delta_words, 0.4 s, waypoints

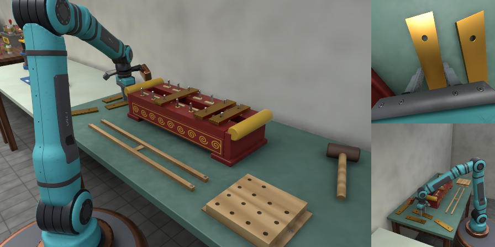R -299 507 1327, 0 100 0, -58 0 81, 49. Camera 1280, -1 43 90, 100 3 0

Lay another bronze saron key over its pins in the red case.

R up 50 tipaway 0 close 10
